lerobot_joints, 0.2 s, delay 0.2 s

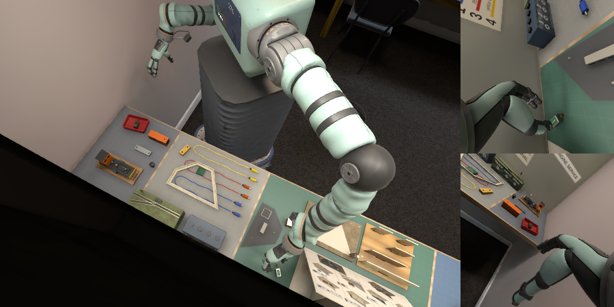R joints -18 14 -12 142 44 -94 20, 282 -181 123, 0 0 -100, 90 43 0, 81, tips 13 -10 103, 18 89 104, 3 90 105. L joints -2 101 -71 94 -51 -31 144, 191 665 62, -5 45 -89, -99 7 9, 35, tips 13 -15 104, 17 -63 105, 4 -64 105. Torso joints 272. Base. Camera 370 576 932, -21 -34 -92, -91 41 6
{"right_j1.pos": -18.1, "right_j2.pos": 14.4, "right_j3.pos": -12.4, "right_j4.pos": 141.5, "right_j5.pos": 44.0, "right_j6.pos": -94.0, "right_j7.pos": 20.1, "right_grip.pos": 100, "right_thumb_x.pos": 12.6, "right_thumb_y.pos": -10.4, "right_thumb_z.pos": 103.3, "right_index_x.pos": 17.8, "right_index_y.pos": 89.0, "right_index_z.pos": 104.3, "right_middle_x.pos": 3.4, "right_middle_y.pos": 89.6, "right_middle_z.pos": 105.3, "left_j1.pos": -2.3, "left_j2.pos": 100.7, "left_j3.pos": -71.1, "left_j4.pos": 93.9, "left_j5.pos": -50.5, "left_j6.pos": -31.4, "left_j7.pos": 144.4, "left_grip.pos": 44, "left_thumb_x.pos": 12.7, "left_thumb_y.pos": -15.5, "left_thumb_z.pos": 104.3, "left_index_x.pos": 17.3, "left_index_y.pos": -63.0, "left_index_z.pos": 105.3, "left_middle_x.pos": 3.5, "left_middle_y.pos": -63.6, "left_middle_z.pos": 105.2, "t1.pos": 272.1, "forward.pos": 0.0, "left.pos": 0.0, "turn_left.pos": 0.0}

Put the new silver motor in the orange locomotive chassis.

{"right_j1.pos": -18.2, "right_j2.pos": 14.4, "right_j3.pos": -12.5, "right_j4.pos": 141.4, "right_j5.pos": 43.9, "right_j6.pos": -93.9, "right_j7.pos": 20.1, "right_grip.pos": 100, "right_thumb_x.pos": 12.6, "right_thumb_y.pos": -10.3, "right_thumb_z.pos": 103.3, "right_index_x.pos": 17.8, "right_index_y.pos": 89.0, "right_index_z.pos": 104.3, "right_middle_x.pos": 3.4, "right_middle_y.pos": 89.6, "right_middle_z.pos": 105.3, "left_j1.pos": -0.6, "left_j2.pos": 99.8, "left_j3.pos": -72.7, "left_j4.pos": 93.4, "left_j5.pos": -49.4, "left_j6.pos": -31.6, "left_j7.pos": 143.2, "left_grip.pos": 44, "left_thumb_x.pos": 13.1, "left_thumb_y.pos": -15.7, "left_thumb_z.pos": 104.2, "left_index_x.pos": 17.2, "left_index_y.pos": -63.1, "left_index_z.pos": 105.3, "left_middle_x.pos": 3.8, "left_middle_y.pos": -63.0, "left_middle_z.pos": 105.1, "t1.pos": 272.5, "forward.pos": -0.1, "left.pos": 0.0, "turn_left.pos": 0.0}
